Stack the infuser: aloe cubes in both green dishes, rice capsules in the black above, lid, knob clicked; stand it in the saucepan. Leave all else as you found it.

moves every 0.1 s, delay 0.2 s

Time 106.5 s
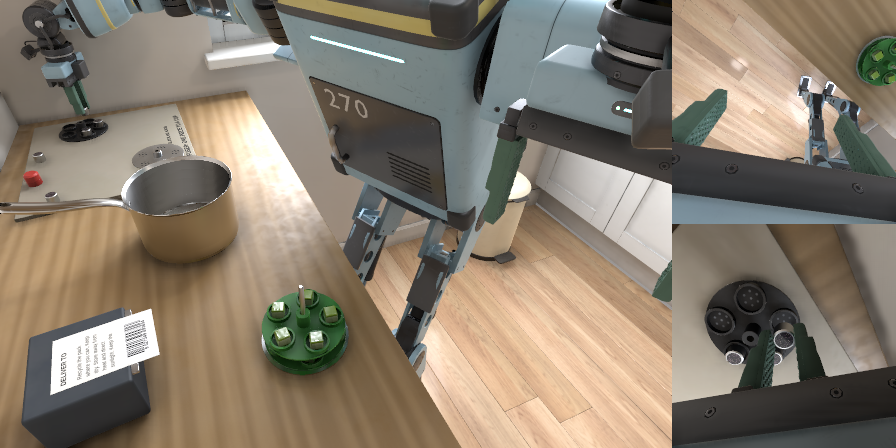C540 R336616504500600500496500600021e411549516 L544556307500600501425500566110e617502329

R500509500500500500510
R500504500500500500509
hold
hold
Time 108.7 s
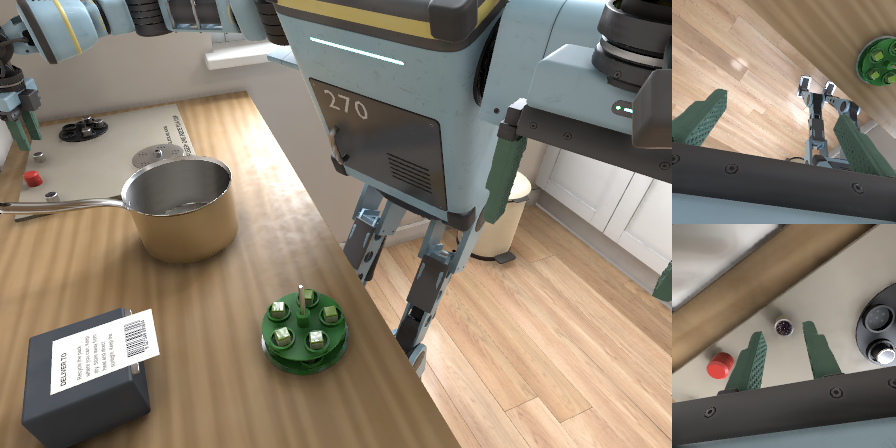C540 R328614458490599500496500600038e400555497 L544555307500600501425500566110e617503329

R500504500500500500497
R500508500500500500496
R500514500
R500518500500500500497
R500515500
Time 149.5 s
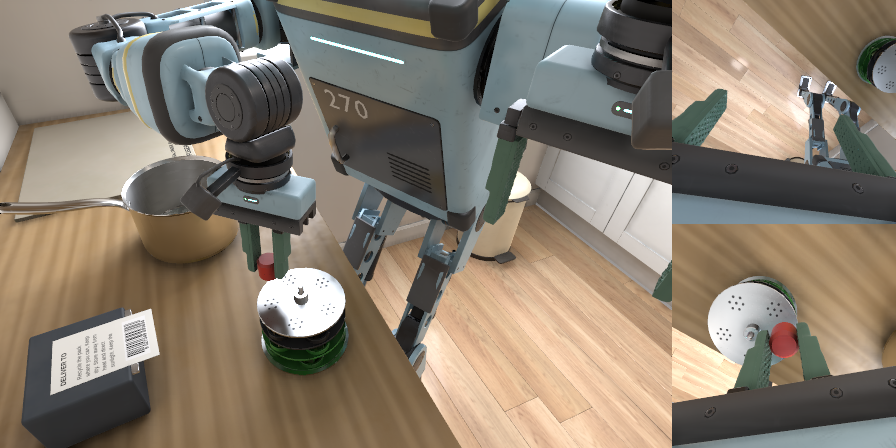C540 R479596341496600491406500535027e425550398 L544556306500600501425500566110e617503329

hold
hold
hold
R502501500
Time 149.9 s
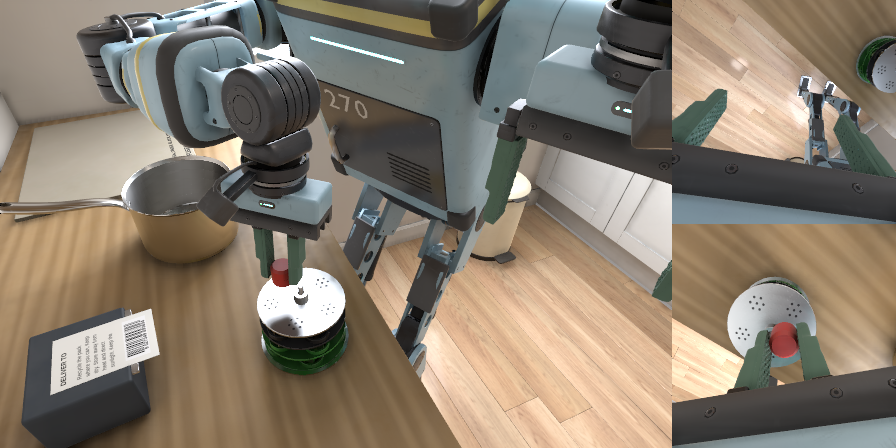C540 R483596339496599490406500534027e428549396 L544556307500600501425500566110e617503329

R505502500
R509503500
R511503500
R509503499
R506502499
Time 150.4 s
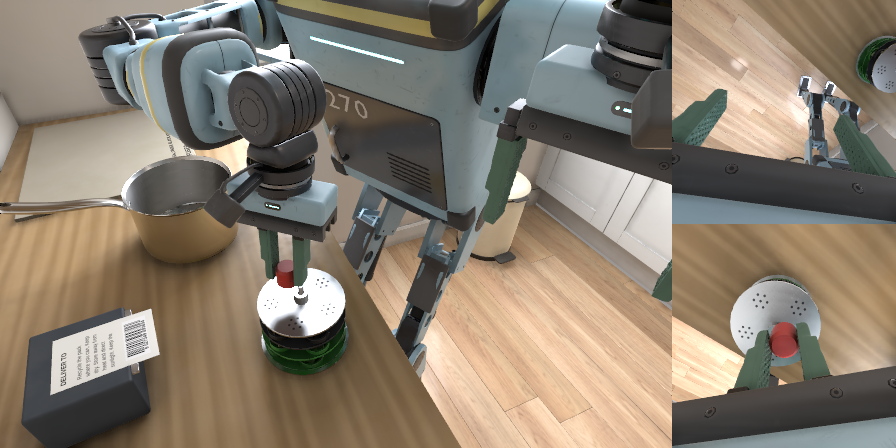C540 R485597339497599490406500534027e429549395 L544556307500600501425500566110e617503329

R503503500
R501505500
R500507500
R500508500
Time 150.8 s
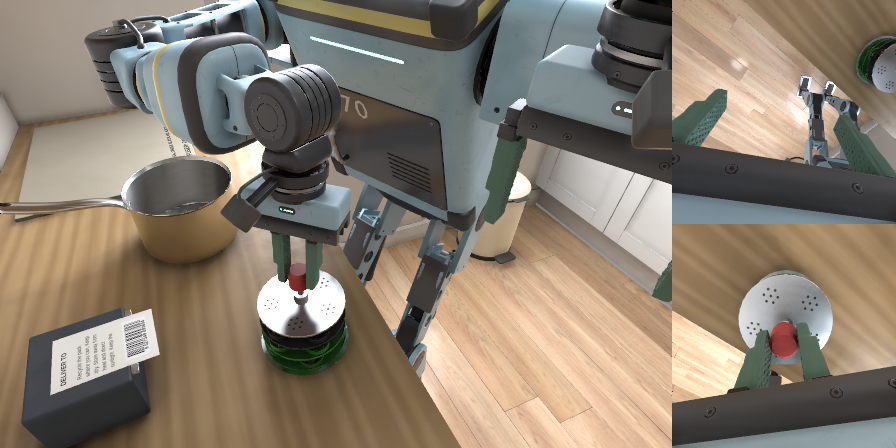C540 R488598339496599490406500534027e431550394 L544556307500600501425500566110e617503329

R500509500
R500509500
R500509500
R500511500
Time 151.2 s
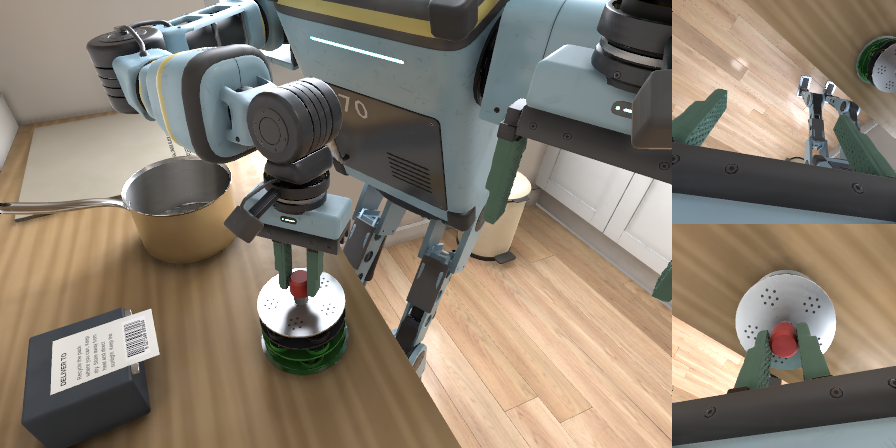C540 R488601339496599490406500534027e431552394 L544556307500600501425500566110e617503329

R500514500
R500516500
R500516500
hold
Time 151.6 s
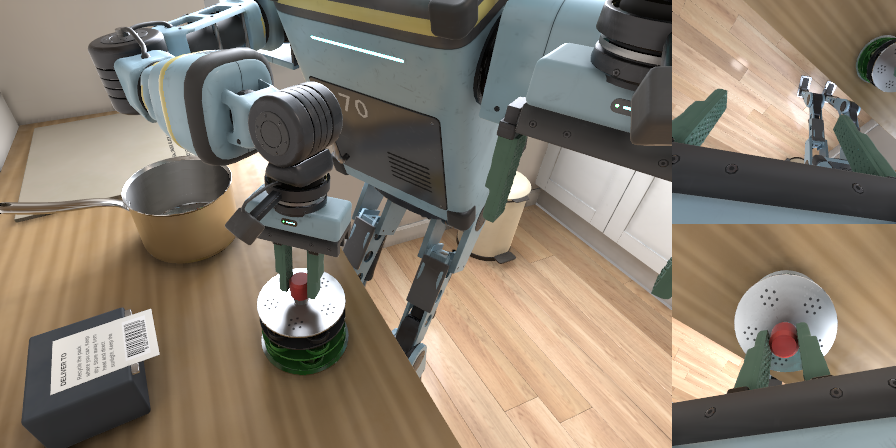C540 R488602339496599489406500534027e431552394 L544555307500600500425500566110e617502329

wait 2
R500512500
R500508500
R500502500
R500495500
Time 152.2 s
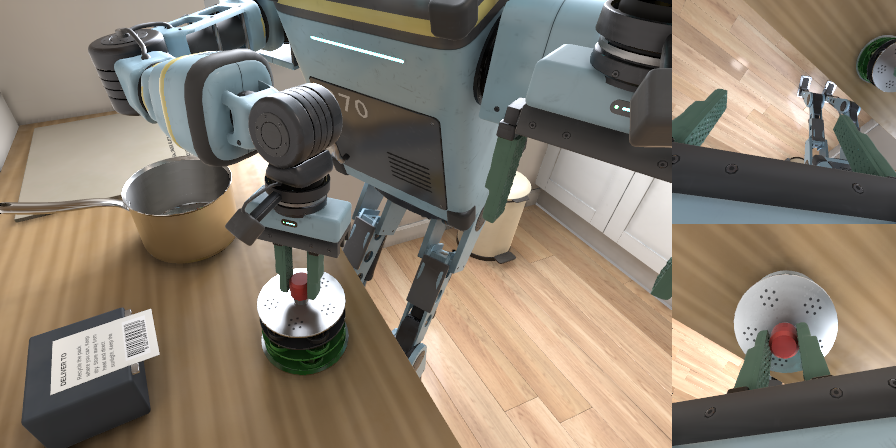C540 R488602339496599489406500534026e431553394 L544556307500600501425500566110e617503329

R500491500
R500489500
hold
R500496500
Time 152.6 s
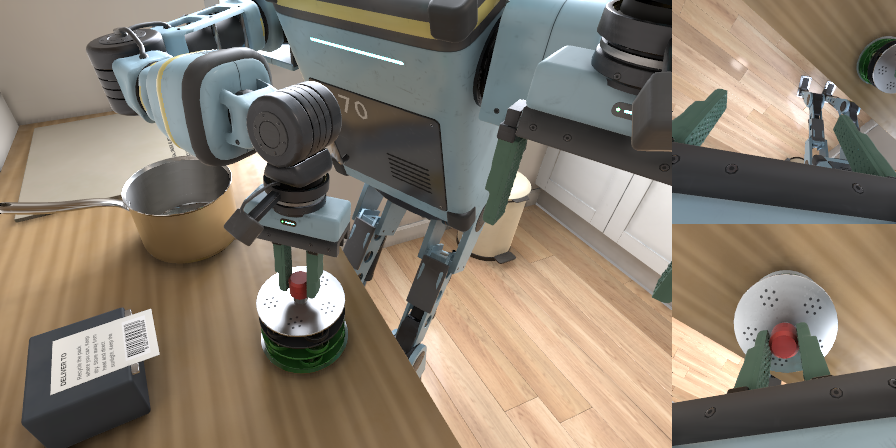C540 R488601339496599490406500534026e431552394 L544556306500600501425500566110e617503329

hold
hold
hold
R499494501
R498489502
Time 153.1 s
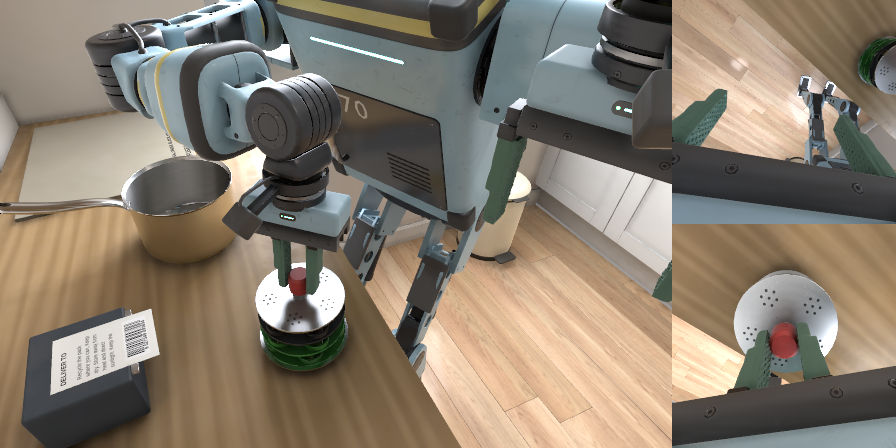C540 R488600339496599490406500534026e431551394 L544555306500600501425500566110e617503329

R496479505
R494472507500501500500
R492465509500502500500
R489459512500502500500
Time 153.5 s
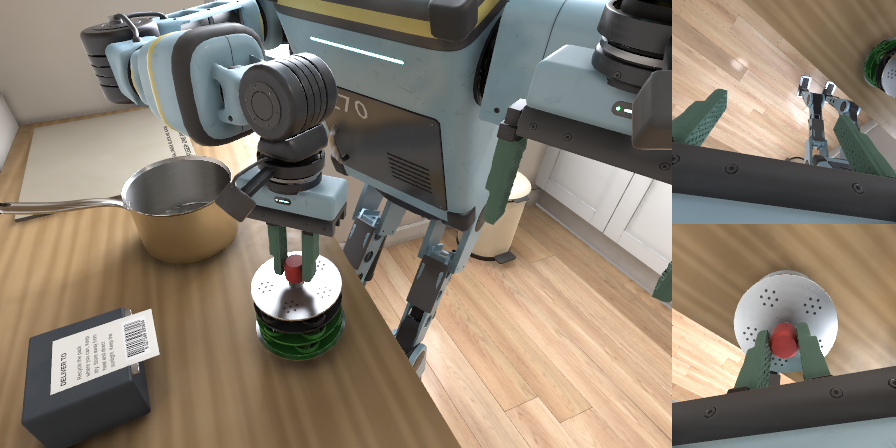C540 R486594340496599490406500534026e430549394 L544556306500600501425500566110e617503329

R484455516500502500500e486468514
R479457521500503500500e481464521
R472467528500503500500e475474527
R467478533501503500500e470481534
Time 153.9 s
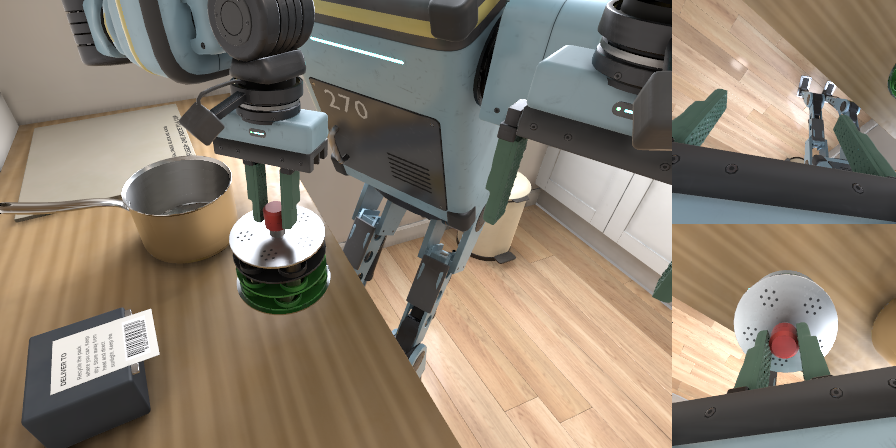C540 R480576346496599490407500537026e425538398 L544556306500600501425500566110e617503329

R463488536501503500500e468484540
R463495537500503500500e469490543
R465499536
R468498533500502500500
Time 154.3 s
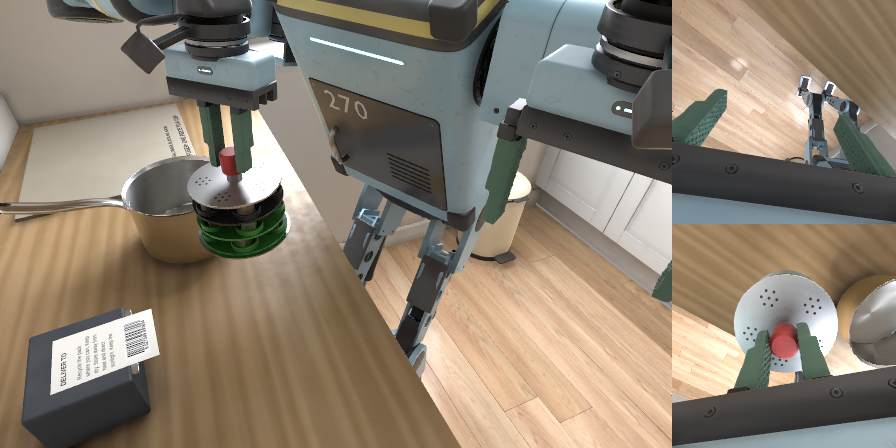C540 R466568361496599490409500541026e413529413 L544556306500600501425500566110e617503329

R473499527501502500500
R479498521501502500500
R486498514
R492499508
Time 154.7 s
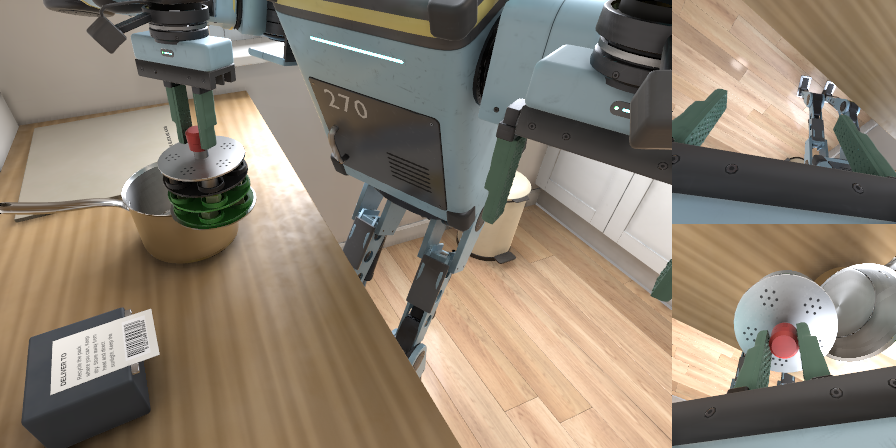C540 R453568374496599490410501544026e402530430 L544556307500600501425500566110e617503329

R496498503
R499498501
hold
hold
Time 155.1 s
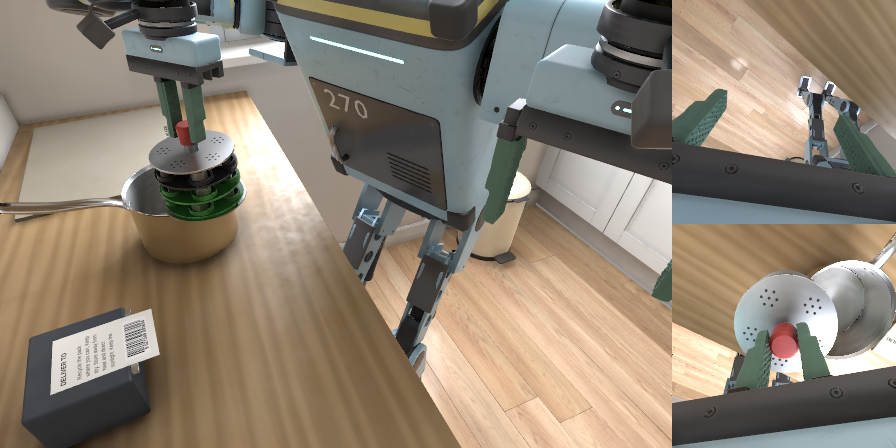C540 R449568377496599491410500544026e399531436 L544556307500600501425500566110e617503329

hold
R498498502
R495498506
R490499512
R484499517e492502524
R479499522e492502530
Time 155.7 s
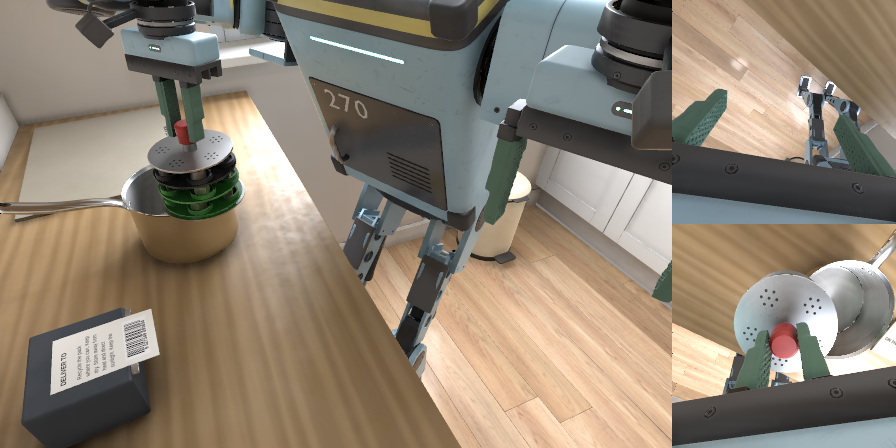C540 R449569378496599491410500544026e399532438 L544556306500600501425500566110e617503329

R477499525e492503535
R476500526
R476502525
R482513519
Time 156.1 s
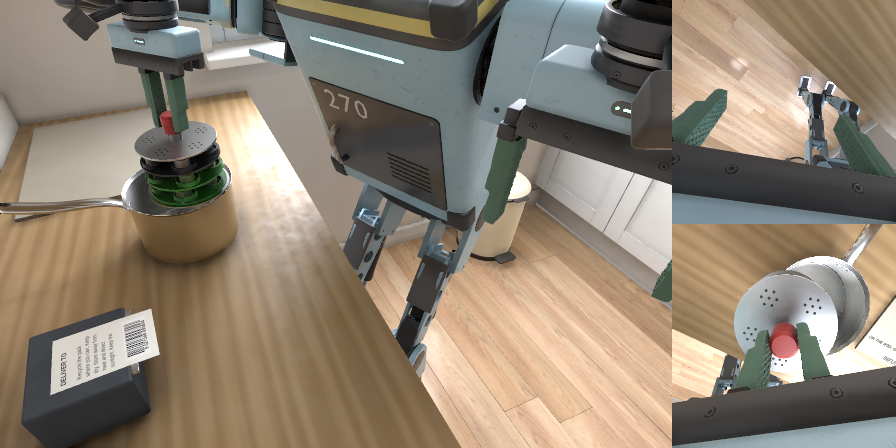C540 R440569388496599491410500544026e395533450 L544556306500600501425500566110e617503329

R490524511
R497531504
R500533501e499515504
R500534500e499514504
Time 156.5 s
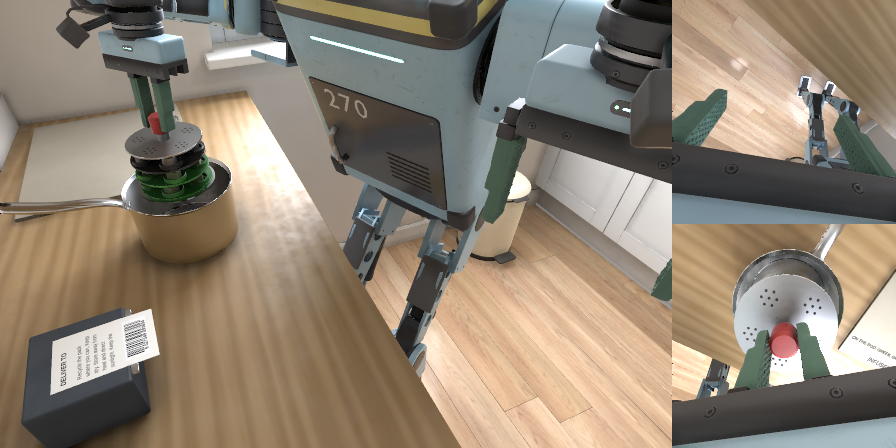C540 R432576396496599491410500544026e393539463 L544556307500600501425500566110e617503329

R500533500e499515503
R501529501e500513502
R501524501e500511502
R500516500e500508502
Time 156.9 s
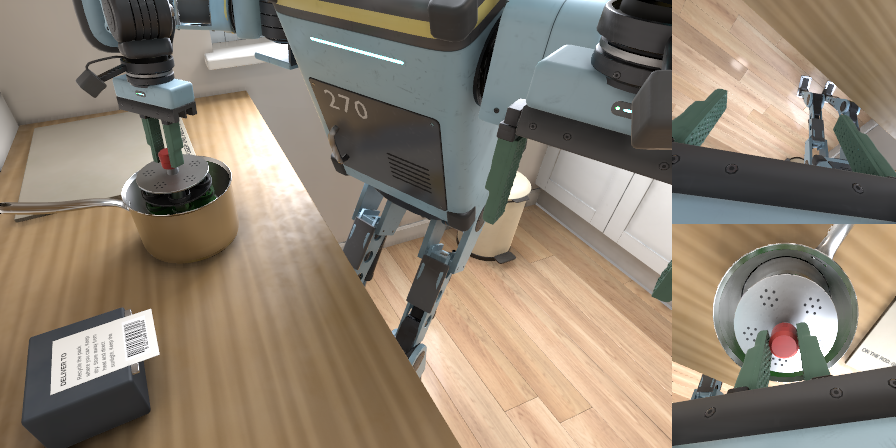C540 R432591396496599491410500545026e393546465 L544556306500600501425500566110e617503329

R501510500e500505500
R500506500e500503500
R501504500e500502500
R500501500e500501500
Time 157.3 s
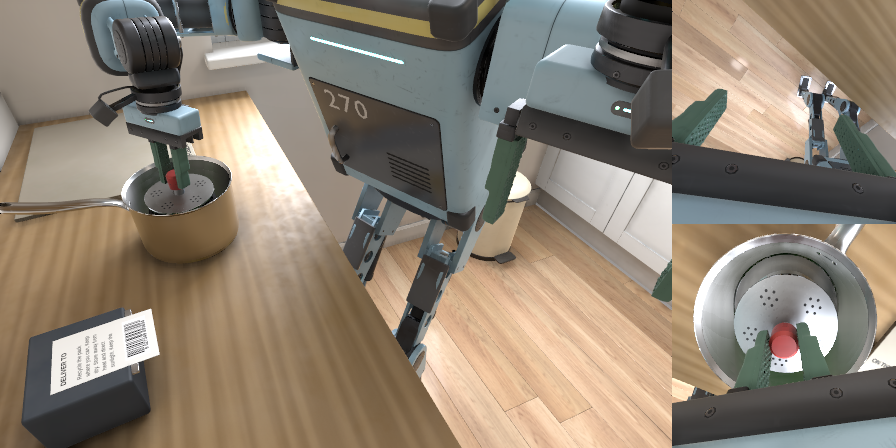C540 R432600396496599491410500545026e393551466 L544556306500600501425500566110e617503329

hold
hold
hold
R500498500
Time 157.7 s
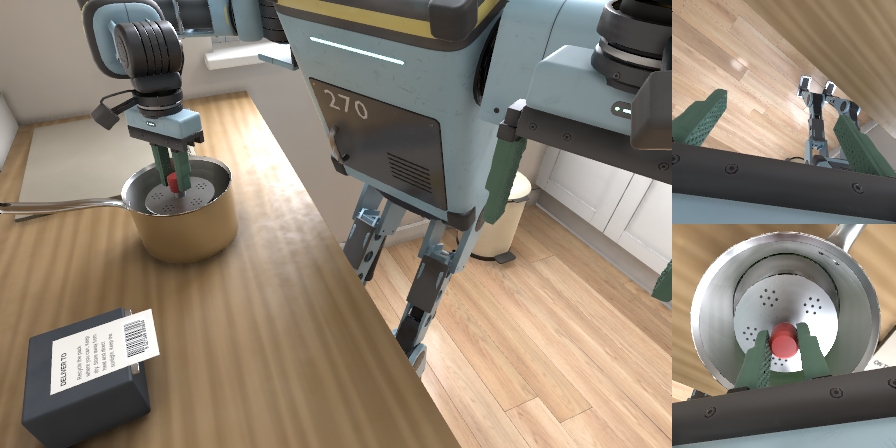C540 R432601396496599491410500545026e393551466 L544556307500600501425500566110e617503329

hold
hold
hold
R500500500500500500516
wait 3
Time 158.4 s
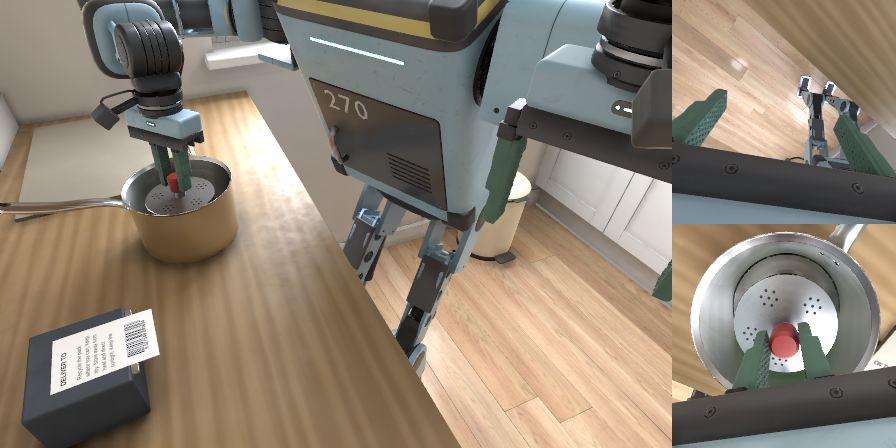C540 R432601396496599491410500544036e393551466 L544555307500600501425500566110e617503329

hold
R500496500
R501490500
R501477500497500502500
R500464499494500503500
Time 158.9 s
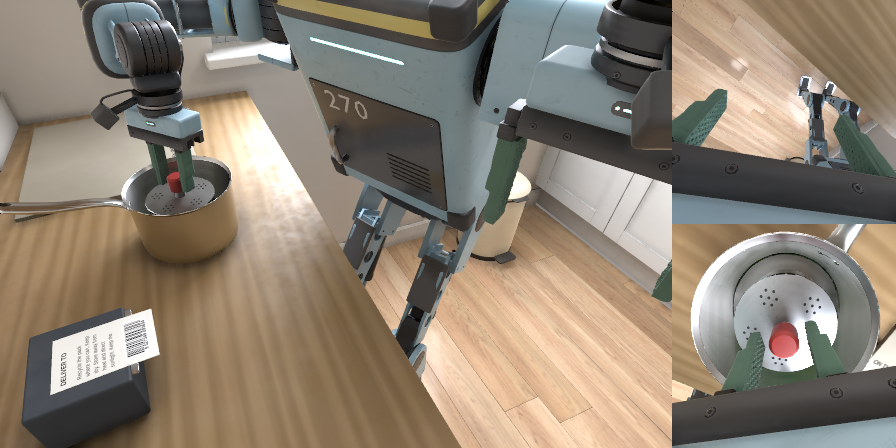C540 R432600396496599491410500545042e393551466 L544556307500600501425500566110e617503329

R499457498492500504500
R498456498492500504517
R499465499493500503500
R500478499495500502500e501488505
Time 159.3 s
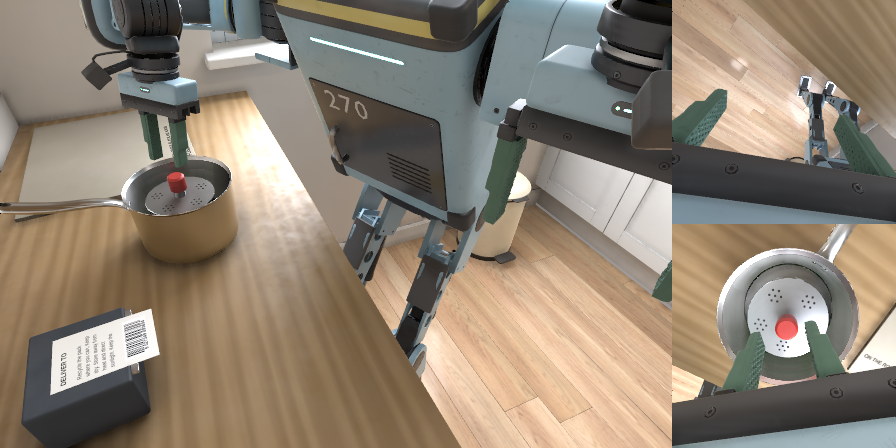C540 R432586396492598483410500545042e393545467 L544556307500600501425500566110e617503329

R499490499
R499496499499500501500
hold
hold
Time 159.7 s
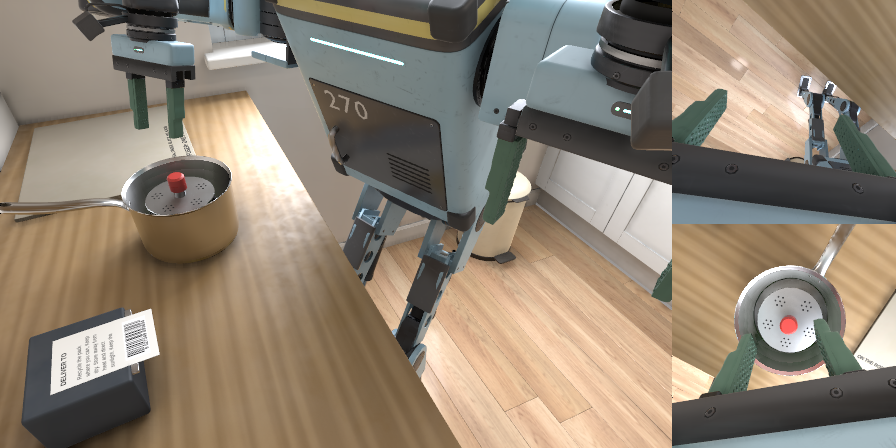C540 R432576395488596475410500544059e393540469 L544556307500600501425500566110e617503329

hold
hold
hold
hold
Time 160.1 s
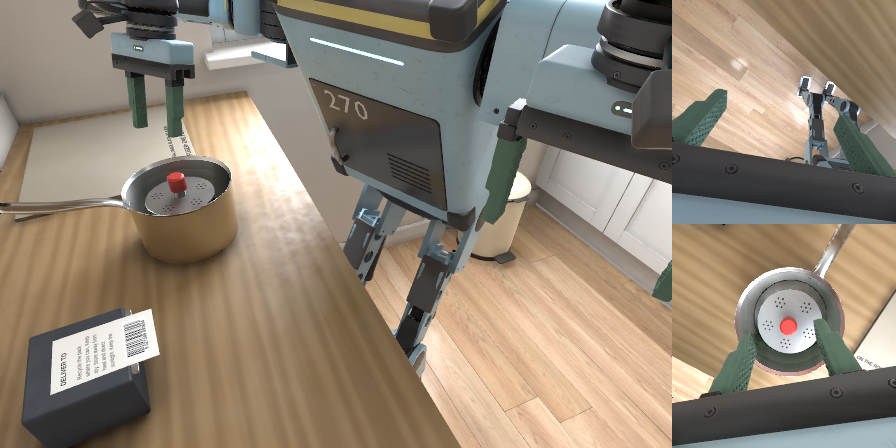C540 R431575395488596475410500544059e393540469 L544556307500600501425500566110e617503329

hold
hold
hold
hold
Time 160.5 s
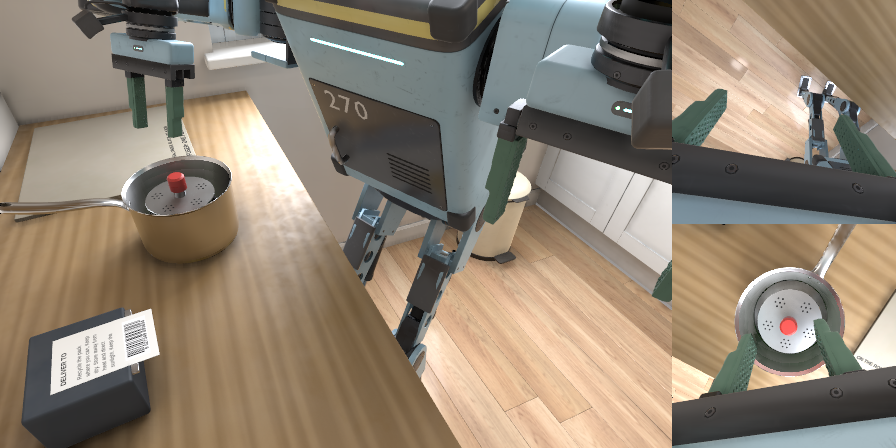C540 R431575395488596475410500544059e393540469 L544556307500600501425500566110e617503329

done
